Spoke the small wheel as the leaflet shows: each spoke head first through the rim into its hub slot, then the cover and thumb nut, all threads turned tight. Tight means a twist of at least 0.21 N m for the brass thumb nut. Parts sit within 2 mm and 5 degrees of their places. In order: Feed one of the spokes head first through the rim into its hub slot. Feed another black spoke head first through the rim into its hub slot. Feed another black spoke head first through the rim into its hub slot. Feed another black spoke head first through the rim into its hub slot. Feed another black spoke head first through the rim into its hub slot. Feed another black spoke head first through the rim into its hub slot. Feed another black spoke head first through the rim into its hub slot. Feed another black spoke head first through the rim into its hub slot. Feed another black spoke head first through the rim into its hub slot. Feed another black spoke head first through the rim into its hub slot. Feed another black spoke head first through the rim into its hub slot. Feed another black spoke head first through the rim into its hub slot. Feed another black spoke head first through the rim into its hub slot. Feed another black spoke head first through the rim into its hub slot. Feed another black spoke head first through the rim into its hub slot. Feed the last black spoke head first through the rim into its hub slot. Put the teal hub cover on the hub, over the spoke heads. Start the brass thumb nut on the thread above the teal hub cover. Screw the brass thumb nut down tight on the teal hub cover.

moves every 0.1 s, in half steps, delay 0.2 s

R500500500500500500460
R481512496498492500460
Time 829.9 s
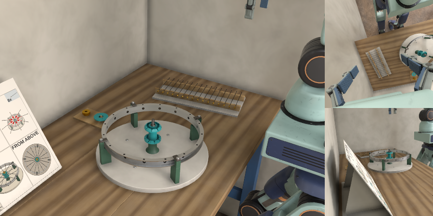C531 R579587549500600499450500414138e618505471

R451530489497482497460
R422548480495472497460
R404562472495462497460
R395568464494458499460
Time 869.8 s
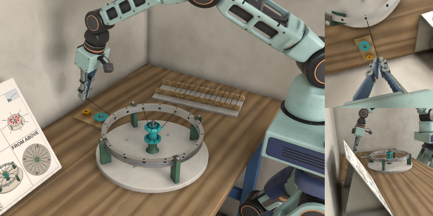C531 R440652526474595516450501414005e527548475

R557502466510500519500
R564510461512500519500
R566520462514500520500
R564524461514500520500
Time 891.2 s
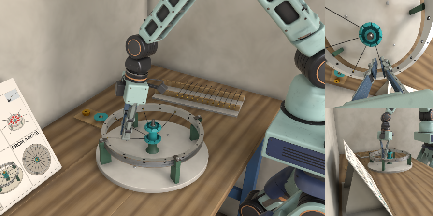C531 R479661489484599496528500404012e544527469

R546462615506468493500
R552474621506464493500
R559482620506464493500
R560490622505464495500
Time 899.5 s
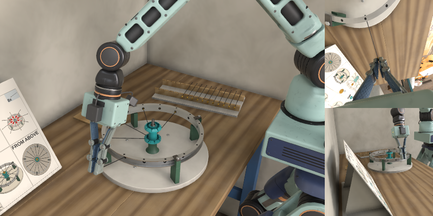C531 R465652434484595472586500450005e542529464

R536510566477500511500
R538518566477500511500
R537522564476500513500e517516625
R532522550481500512500e516524610
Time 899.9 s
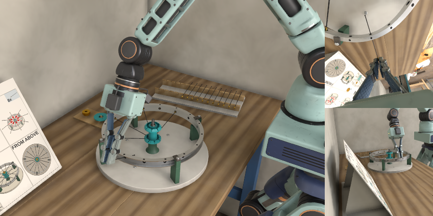C531 R473655448476587458586500449005e546527487

R521520535486500507500
R510512519493498503500
hold
R500500500500500500500
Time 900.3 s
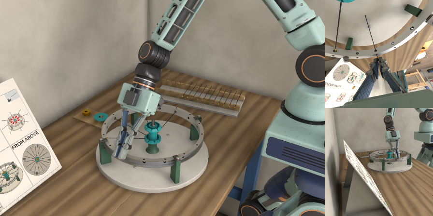C531 R477658456471580448586499450005e549532505

hold
hold
R500500500500500500510
R500500500500500500507
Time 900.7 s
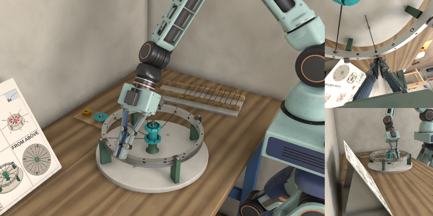C531 R477658456471580448586499450005e549532505

hold
hold
hold
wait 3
R503498503
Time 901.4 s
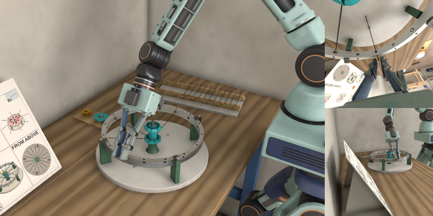C531 R477658456471580448586499450013e549532505

R511488517
R519480533500500502500
R527494545
R528518547498500502500
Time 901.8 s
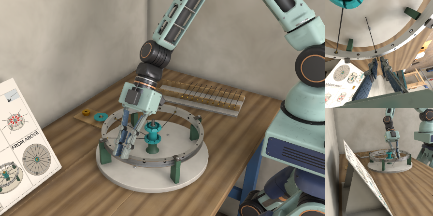C531 R479657458470580448586499450013e552530506

R524538540
R514546528498500502500
R505548507
R496544491
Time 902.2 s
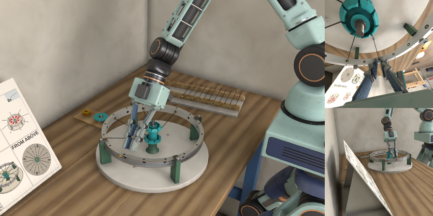C531 R484661468469579447586500450013e554535516

R494526488500500500500
Re493506496
hold
hold
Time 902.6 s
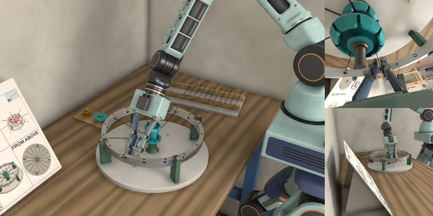C531 R484669466469578446587500450013e551540519

R500500500500500500487
hold
hold
hold
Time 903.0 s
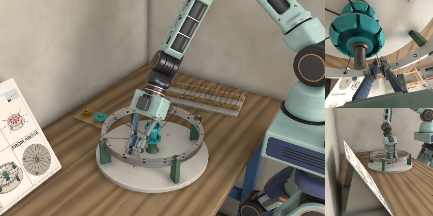C531 R484669467469578446587500450011e551540519

hold
hold
hold
hold
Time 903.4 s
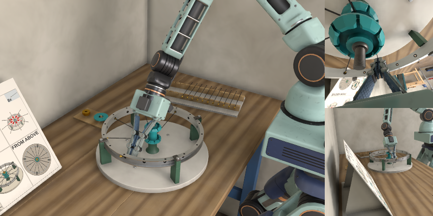C531 R484669467469578446587500450000e551540519

R500498502505500497500
R500498502510500494500
R500496500517500489500
R502492502524500485500
R502490500529500482500
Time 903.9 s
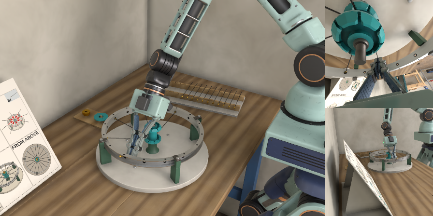C531 R484668467472582450587500450000e548536511

R502490500531500482500
R500488502533500483500
R500488502533500481500
R500490500531500482500
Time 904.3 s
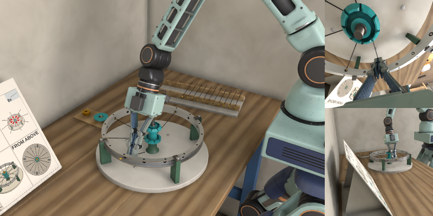C531 R484667467481592466586499450000e546529491

R502492502526500485500
R504494509519500490500
R507498514512500494500
R511500517505500497500
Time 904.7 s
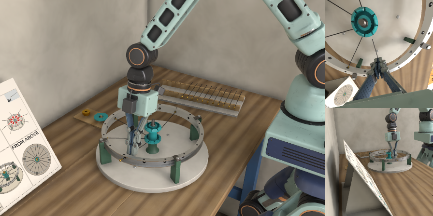C531 R484664468493599487586499450000e544527469

R511502517
R509504514498500502500
R507504514495500503500
R505506507491500504500
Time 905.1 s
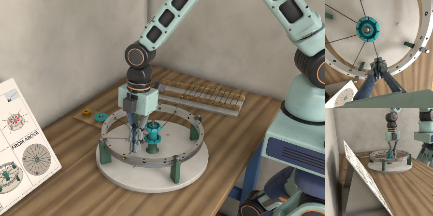C531 R486664471496600492586500450000e545527467

R502506502488500506500
R502504502493500505500
hold
hold
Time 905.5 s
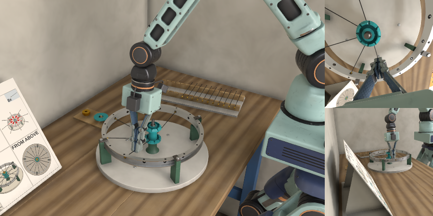C531 R487665473493599486586499450000e545527474

R502500502500500500510
R502500502500500500506
hold
hold
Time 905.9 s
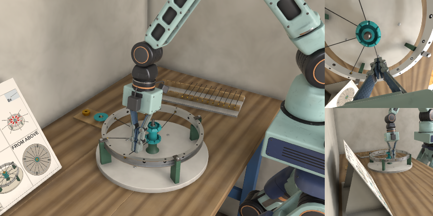C531 R487665473492599485586500450004e545526474

R498498500
R497486505
R494470517
R479454547502498498500
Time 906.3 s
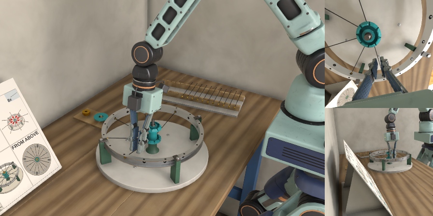C531 R487664473492599485586500450012e546526474

R468448577503498497500
R474456605503498497500e498502526
R492466623505496497500
R520478628507494497500
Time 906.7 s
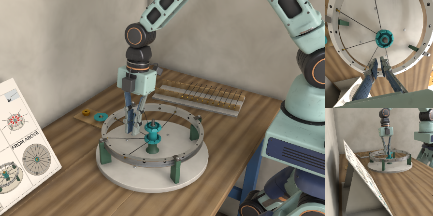C531 R482654489494599487587499451012e547525478

R543488627507494497500
R558494624505494497500
R563498621505496497500
R566504616507496497500e515502540
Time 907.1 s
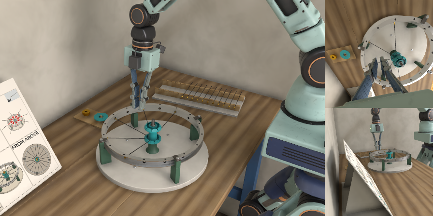C531 R488650514496599490589499454012e549525486

R570510616507494497500e513506540
R571516613507494497500e510510547
R570522614507496497500e509514551
R571528613507496497500
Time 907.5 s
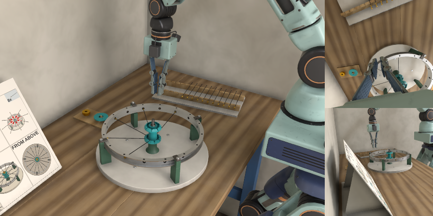C531 R503652540498600494591499458012e553525497

R571532611507494497500
R565540601507494497500
R551546581505496497500
R533546553504498499500
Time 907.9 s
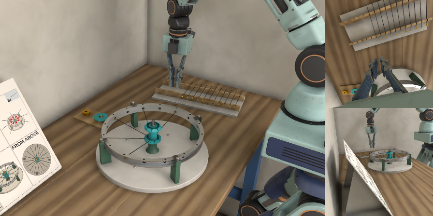C531 R520659567500600498593499462012e556531513

R515536524
R505520507
hold
hold
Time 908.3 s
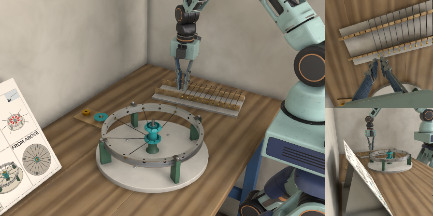C531 R525667574500600499593499463012e556536519

hold
hold
R498518500
R498534500
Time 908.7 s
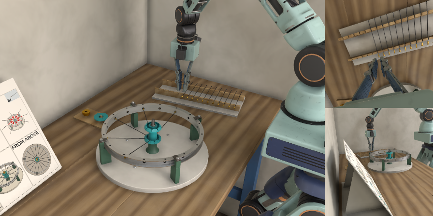C531 R525667574500600500593500463012e555536520

R498534500
R500526500
R502520498e489512502
R502516498
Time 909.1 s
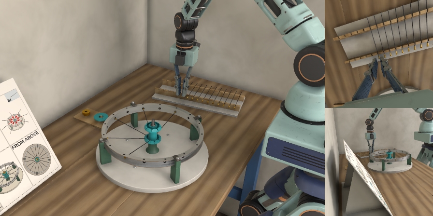C531 R524674574500600500593500463012e553540522

R500510498
hold
hold
hold
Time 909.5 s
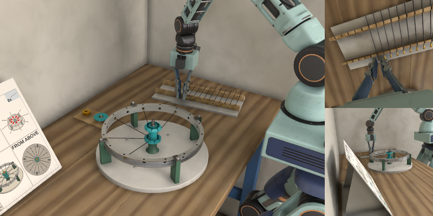C531 R525677574500600500593500463012e552541522

R500498500500500500488
hold
hold
hold
hold
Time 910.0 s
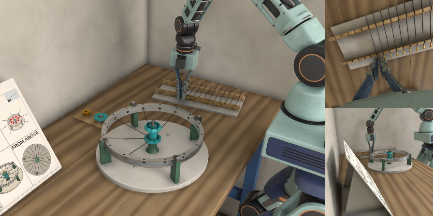C531 R525676574500600500593500463005e552541522

hold
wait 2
R500494500
R500484498
R502464482498496500500
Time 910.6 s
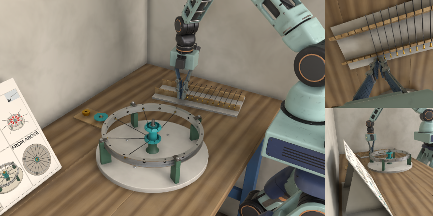C531 R525676574500600500593500463005e552541522

R503448462498492500500
R500440426496488499500
R499440395492484498500
R501446379492480498500
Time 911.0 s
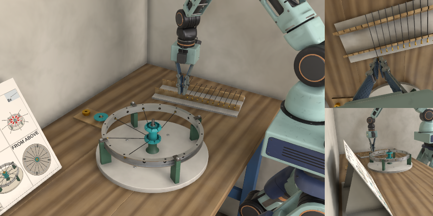C531 R525666565500600499595500468005e556532515

R500454375490480498500
R498460372490480498500
R498464372490478500500e529460437
R497468370490478500500
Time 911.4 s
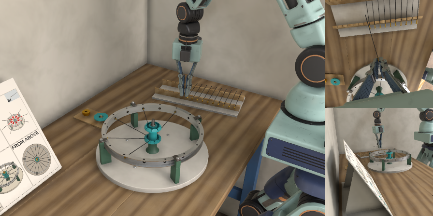C531 R525655538501600494598498483005e564519500

R495472370492480500500
R493478367492482500500
R491480367490482500500
R489484370490482500500
